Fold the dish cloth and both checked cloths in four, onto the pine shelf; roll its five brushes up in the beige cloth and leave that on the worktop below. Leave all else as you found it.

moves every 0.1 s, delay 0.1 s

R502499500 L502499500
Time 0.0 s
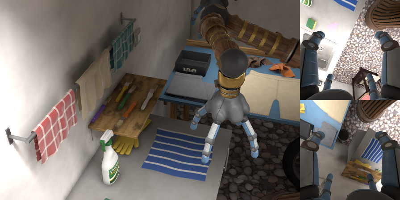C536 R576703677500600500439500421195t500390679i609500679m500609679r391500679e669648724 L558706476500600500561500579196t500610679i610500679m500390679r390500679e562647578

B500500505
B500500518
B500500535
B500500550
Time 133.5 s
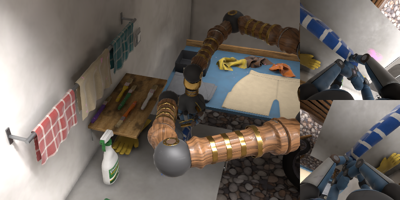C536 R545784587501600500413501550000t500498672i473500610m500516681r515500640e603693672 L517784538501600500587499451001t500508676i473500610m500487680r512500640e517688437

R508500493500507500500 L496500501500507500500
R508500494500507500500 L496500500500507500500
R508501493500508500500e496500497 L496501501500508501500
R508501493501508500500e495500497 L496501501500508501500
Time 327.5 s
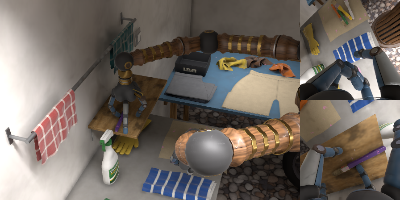C536 R472772593501600500400501501070t500455677i646500657m500544677r354500658e569701635 L537779520501588548600500498038t500530675i473500610m500473679r512500639e536652405

R499499501500503501500t500512486m500489486
R498500501500503501500t500511489m500489489
R498500501500504501500t500510494m500489495
R498499500500505501500m500497499e495497493
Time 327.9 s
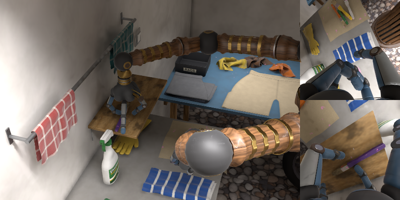C536 R471772593500600500400500505047t500467664i646500657m500533664r354500658e568701634 L537779520501588548600500498038t500530675i473500610m500473679r512500639e536652405

R497499501500505501500m500495500
R497499501500504501500t500502500
R497500501500504501500t500493503i499500501m500496498r501500501
R497499501500505501500t500501500i501500500m500498500r499500500
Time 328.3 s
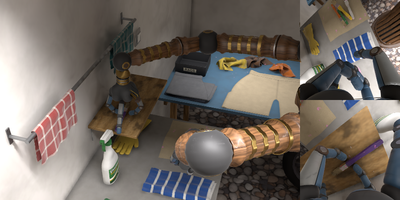C536 R469772593499600500401499513034t500473663i646500657m500527663r354500658e568700633 L537779520501588548600500498038t500530675i473500610m500473679r512500639e536652405

R498499501500504500500
R499499501500503500500t500505498
R499499501500503501500
R499499501500503501500
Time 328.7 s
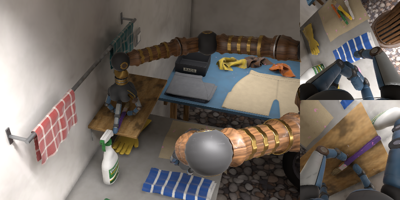C536 R467772594499600500402499520032t500474663i647500657m500526663r355500659e567700631 L537779520501588548600500498038t500530675i473500610m500473679r512500639e536652405

hold
Rr498500498
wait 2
R502501501
R502503501
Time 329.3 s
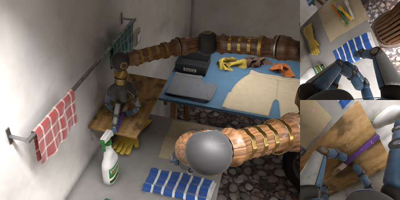C536 R467772594498600500402498522032t500474663i647500657m500525663r356500659e566700631 L537779520501588548600500498038t500530675i473500610m500473679r512500639e536652405

R502504501
R502505500
R502505500
R502504501
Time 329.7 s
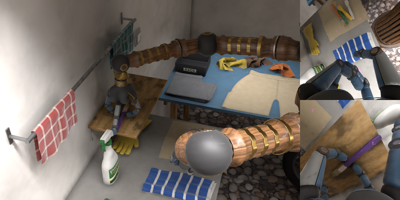C536 R467774593499600500402499521032t500474663i647500657m500525663r356500660e567701630 L537779520501588548600500498038t500530675i473500610m500473679r512500639e536652405

R502504501r497500497
hold
hold
hold
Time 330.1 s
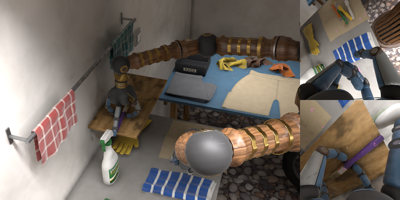C536 R467776594498600500402498521031t500474663i647500657m500525663r356500660e567702630 L537779520501588548600500498038t500530675i473500610m500473679r512500639e536652405

Rt500502500m500497500r498500498
Rt500505500m500495500
Rm500495500
Rt500505500m500494499
Rt500505500m500494499
Rt500505500m500495500
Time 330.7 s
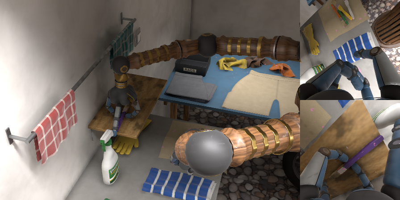C536 R467776594498600500402498521021t500479663i647500657m500520663r357500661e567702630 L537779520501588548600500498038t500530675i473500610m500473679r512500639e536652405

Rt500505500m500495500
Rt500501499i499500501m500498498
Rt500502497i496500503m500495495r500500499
R501500501t500503496i492500507m500494494r505500504
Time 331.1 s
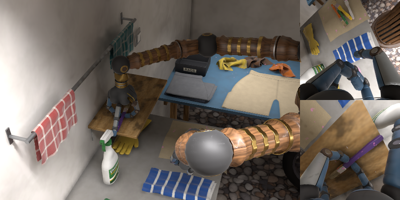C536 R467776594498600500402498521015t500483664i647500657m500517664r357500661e567702630 L538779520501588548600500498038t500530675i473500610m500473679r512500639e536652405

Rt500504497m500494496r508500506
Ri492500506r507500505
Ri492500506r506500505
Ri492500506r505500504
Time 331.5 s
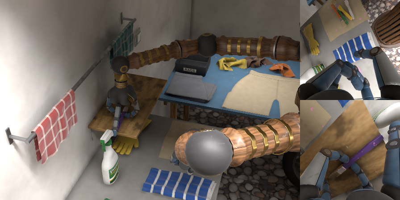C536 R467776594498600501402498522014t500483662i639500664m500517662r365500667e566702630 L537779520501588548600500498038t500530675i473500610m500473679r512500639e536652405

Ri492500505
Ri492500505r505500503
hold
Ri493500504
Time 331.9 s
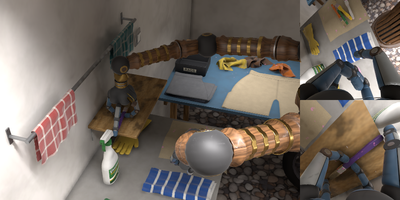C536 R467776594499600501402498522014t500483662i630500670m500517662r366500668e566702630 L538779520501588548600500498038t500530675i473500610m500473679r512500639e536652405

hold
hold
R502499500i495500503
R502497500
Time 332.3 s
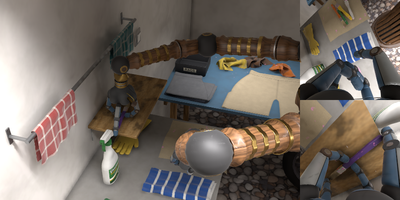C536 R467775594499600502402498522014t500483662i625500673m500517662r369500670e566702630 L538779520501588548600500498038t500530675i473500610m500473679r512500639e536652406

R502495500
R502493500
R502491500i497500501m501495498
R502490501t500503498i499500500m501496498r494500496
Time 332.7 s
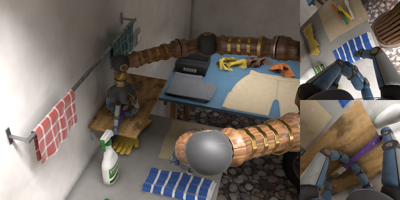C536 R467773594498600501402498521014t500483662i624500674m500517662r375500674e566701630 L537779520501588548600500498038t500530675i473500610m500473679r512500639e536652405

R502490501i500500499r492500495
R502491501i499500500r491500494
R502493501i499500500e497494496
R502494501
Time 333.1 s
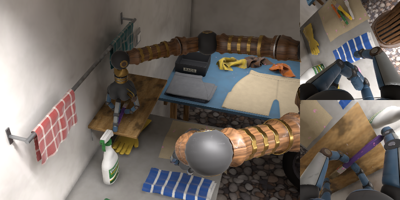C536 R467770594498600500402498521014t500483662i624500673m500517663r370500670e566699631 L537779520501588548600500498038t500530675i473500610m500473679r512500639e536652405

Ri501500500r496500497
hold
hold
R509495501
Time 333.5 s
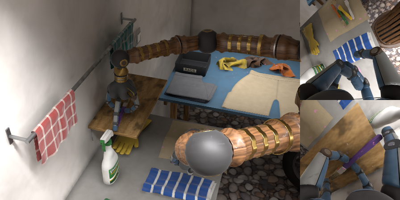C536 R467769594498600500402498521014t500483662i626500672m500517663r370500670e566698631 L537779520501588548600500498038t500530675i473500610m500473679r512500639e536652405

R516492502
R521490504
R524490504i498500501m500495497r497500498
R526491504i497500502r498500499
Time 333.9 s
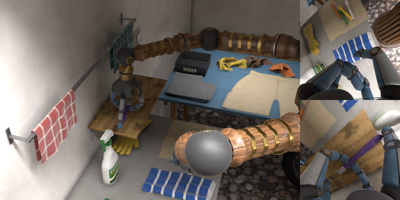C536 R472766594498600500402498521014t500483662i625500672m500517663r370500670e570698637 L537779520501588548600500498038t500530675i473500610m500473679r512500639e536652405

R527492504t500504498i495500502m500494496r500500499e512498518
R530495504i495500502r502500501
R533498505i495500502r503500502
R536501505500499499500i493500503r507500504
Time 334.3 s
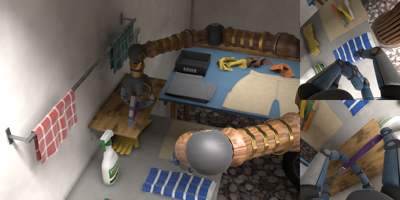C536 R484763596497600501402497521014t500483663i623500673m500517663r370500670e577698647 L537779520501588548600500498038t500530675i473500610m500473679r512500639e536652405

R539502505e519508520
R542504505499499498500r504500502e521507521
R543505506r504500502e523508521
R543506506i495500503r504500502e523510519
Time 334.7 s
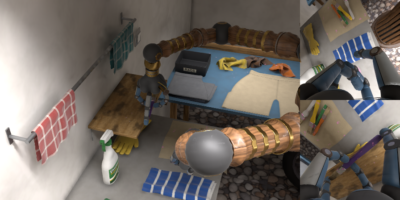C536 R503764598498600500402498520014t500483663i621500674m499517663r376500674e587701658 L538779520501588548600500498038t500530675i473500610m500473679r512500639e536652405

R543507506500499498500e524511518
R542509505r504500502e523510516
R540511505e523510515
R538514505500499499500e524512514
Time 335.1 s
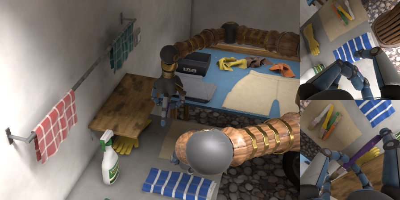C536 R521768600499600501402499519014t500483663i621500675m499517663r381500676e599705667 L538779520501588548600500498038t500530675i473500610m500473679r512500639e536652405

R535517506e523512512
R534524506
R532529507t500503498i496500502
R529532506t500502498i499500501m502496497r499500499
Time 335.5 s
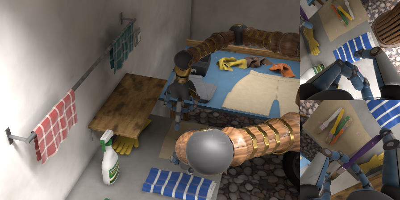C536 R536777602499600501402499518014t500483663i621500675m499517663r381500676e611711673 L538779520501588548600500498038t500530675i473500610m500473679r512500639e536652406

R527534504i501500500r497500498
R524534501i501500499r496500497e519517503
R521532500t500503498m502495497e515514501
R517530498t500504498i499500500r499500500e512515499
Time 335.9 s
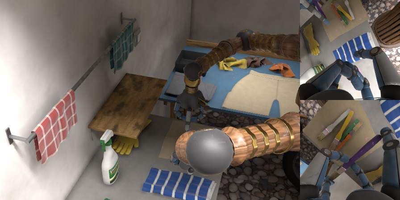C536 R547793604499600500402499518015t500483663i623500674m500517662r379500674e622720676 L538779521501588547600500498038t500530675i473500610m500473679r512500639e536652406

R515528496i497500502m501494497r502500501e509516497
R513526496i495500503r504500502e507514497
R511525497i494500503m500494496r505500502
R509524497t500504497r504500502
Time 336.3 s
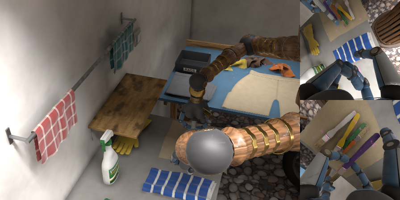C536 R553804602500600501402499518014t500483663i622500674m500517663r380500675e627727675 L538779520501588547600500498038t500530675i473500610m500473679r512500639e535652406

R508522497
R507519498
R506516498t500503498m501495497
R504509499i499500500m501496497r498500499
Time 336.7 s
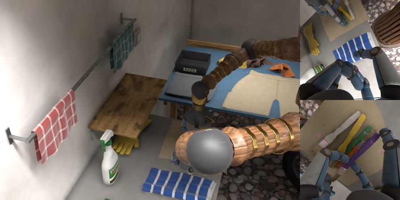C536 R556814601500600501402500518014t500483663i621500675m500517663r382500676e630732673 L538779520501588547600500498038t500530675i473500610m500473679r512500639e535652406

Ri501500499r496500498
Ri502500499r494500497
Ri503500499
hold
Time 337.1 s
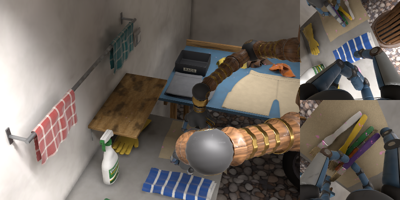C536 R557817601500600500402499518014t500483663i623500673m501517663r378500674e631733673 L538779520501588547600500498038t500530675i473500610m500473679r512500639e535652406

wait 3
Ri499500500m500495497
hold
Ri498500501r501500500
Rr501500501
R501501499i498500501r502500501
R501503499i497500501r502500501
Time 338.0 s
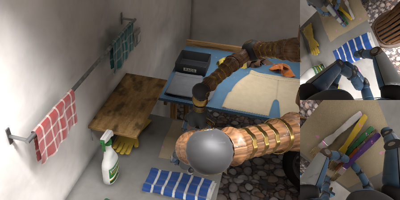C536 R557817601500600500402499518014t500483663i623500673m501517663r377500673e631733673 L538779520501588547600500498038t500530675i473500610m500473679r512500639e535652406

R501504500i497500502
R501505500i497500502m500495497r502500501
R501505500r501500500
R501505500i499500500m500496498r498500499
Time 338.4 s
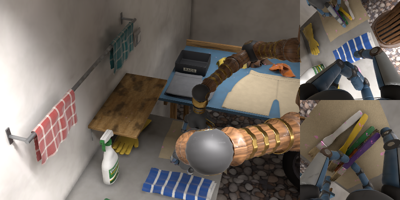C536 R557819601500600501402500518014t500483663i623500674m500517663r379500675e631734673 L538779520501588547600500498038t500530675i473500610m500473679r512500639e535652406

R501505500i501500499r497500498
R501505499i502500499r496500498e497500499
R501505500m500494496r498500499
R501498500i499500501m500493495r501500501
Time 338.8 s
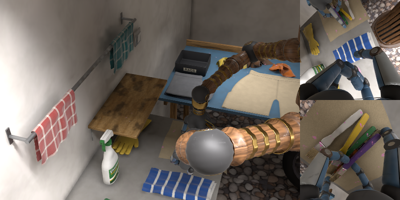C536 R556821601500600500402500519014t500484661i623500673m500518663r378500674e631735672 L538779520501588547600500498038t500530675i473500610m500473679r512500639e535652406

Ri496500502m500492495r503500502
R501500500i495500503r505500503
Ri495500502
hold
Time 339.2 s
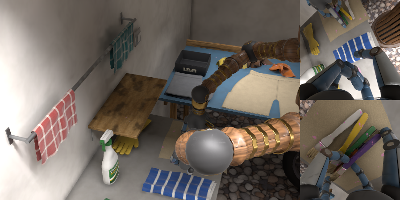C536 R556820601500600500402500518014t500484662i622500674m500517663r379500674e630734672 L537779520501588547600500498038t500530675i473500610m500473679r512500639e535652406

hold
Rt500502499m501494496
Rt500501500i499500501m501497498
Rt500501500i500500501m500499500
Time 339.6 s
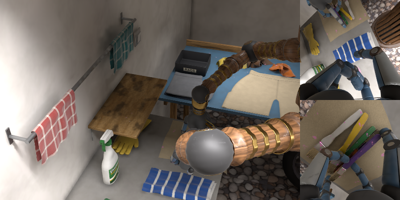C536 R556820601500600500402500518014t500484662i621500674m500517663r381500676e631734672 L538779520501588547600500498038t500530675i473500610m500473679r512500639e536652406

Rt500499500i499500500m500501500
Rt500498500i499500500m500501500
Rt500497500i500500499m500502499
Rt500496500i499500500m500502499
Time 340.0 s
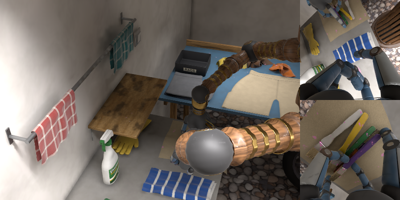C536 R556820601500600500402500518017t500483662i621500674m500519664r381500676e631734672 L538779520501588547600500498038t500530675i473500610m500473679r512500639e535652406

Rt500495500m500504499
Rt500495501i500500501m500503500
Rt500496501
hold
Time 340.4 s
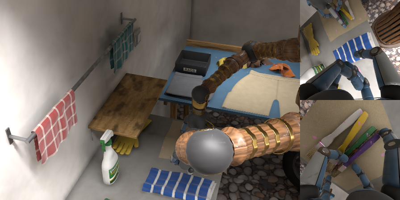C536 R556820601500600501402500518023t500479661i620500674m500522662r382500676e631734672 L538779520501588547600500498038t500530675i473500610m500473679r512500639e535652406

Ri499500500
R500499500
hold
Rt500500501
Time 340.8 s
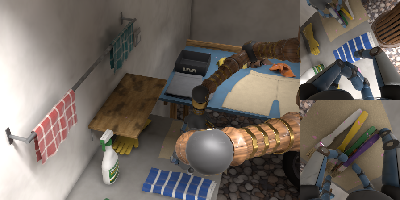C536 R556820601500600500402500518026t500477662i620500675m500523663r382500676e630734672 L538779520501588547600500498038t500530675i473500610m500473679r512500639e535652406

hold
hold
R501492500t500501500
R501484500
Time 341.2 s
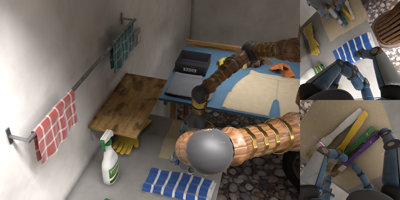C536 R556820601500600500402500518026t500477662i620500674m500523663r382500676e630734672 L538779520501588547600500498038t500530675i473500610m500473679r512500639e535652406

R501481500i510500495r489500494
R500481501i515500491r483500490
R500481500i516500490r483500490
R501482499i515500489r484500489
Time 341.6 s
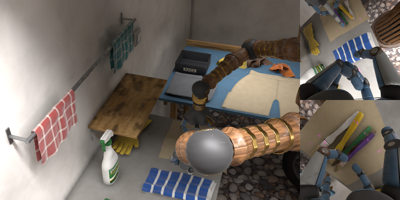C536 R556813601499600501402499518025t500478662i628500671m500523663r373500672e630732674 L538779520501588547600500498038t500530675i473500610m500473679r512500639e536652406

R501490500t500499500i511500492r488500491
R501497500i508500493r491500493
Ri505500496
Rr498500498
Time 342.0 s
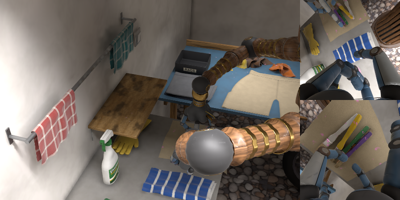C536 R556808601499600501402499518026t500477662i642500661m500523663r358500661e630730674 L538779520501588547600500498038t500530675i473500610m500473679r512500639e535652406

Rr498500498
hold
Rr497500497
hold
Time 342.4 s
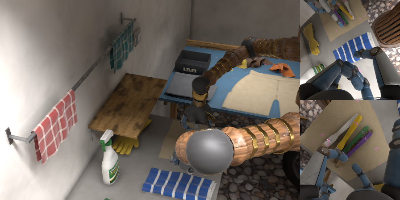C536 R556808601500600501402499518026t500477662i646500657m500523663r356500660e630730674 L538779520501588547600500498038t500530675i473500610m500473679r512500639e536652406

hold
R501499500
Rr496500496
hold
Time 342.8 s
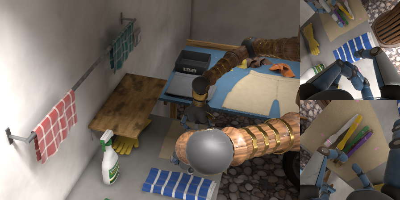C536 R556808601500600500402499518026t500477662i646500657m500523663r357500660e630730674 L538779520501588547600500498038t500530675i473500610m500473679r512500639e536652406

hold
hold
hold
hold
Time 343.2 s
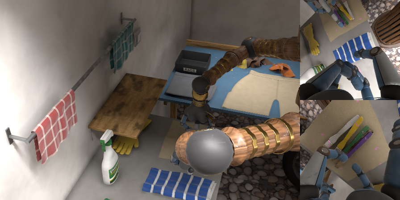C536 R556808601500600500402499518026t500477662i646500657m500523663r357500660e630730674 L538779520501588547600500498038t500530675i473500610m500473679r512500639e535652406

hold
hold
hold
hold
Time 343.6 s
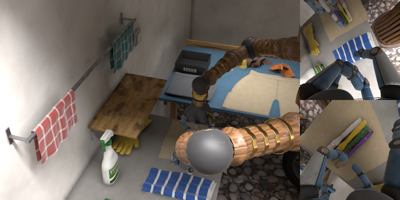C536 R556808601500600500402499518026t500477662i646500657m500523663r357500660e630730674 L538779520501588547600500498038t500530675i473500610m500473679r512500639e535652406

hold
hold
Rt500498501i501500499m500498500r498500499
Ri496500504m500500501
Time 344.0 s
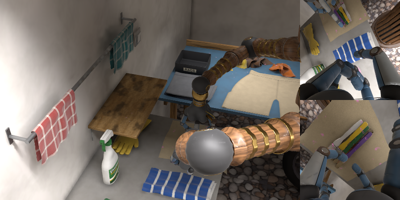C536 R556808601500600500402499518026t500477662i646500657m500523663r357500660e630730674 L538779520501588547600500498038t500530675i473500610m500473679r512500639e536652406

Rr504500503
Rm500501501
Ri496500503m500501501
Ri496500503r504500503
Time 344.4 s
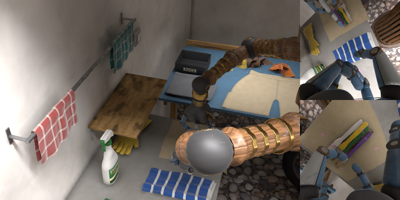C536 R556808601500600500402499518028t500475663i642500661m500523664r360500662e630730674 L538779520501588547600500498038t500530675i473500610m500473679r512500639e535652406

Ri496500503m500501501r504500503
Ri496500503r504500503
Ri496500503m500501501r504500503
Ri496500503r504500503
Ri496500503m500501501r504500503
Ri496500503r504500503
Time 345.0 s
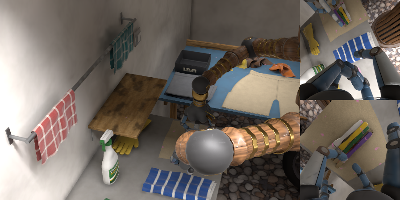C536 R556808601500600500402499518029t500475663i636500666m500523665r365500666e630730674 L538779520501588547600500498038t500530675i473500610m500473679r512500639e536652406

R501499499t500499503i487500508m500502504r513500508
R499496494498501500500i487500508r514500508 L499501498500501500500e499500501
R497492489497502500500i486500508m500502503r514500508 L496503496499502500500e498502503
R495491485496502501500t500500501i486500507m500503503r514500507 L494505495499502501500e498502502
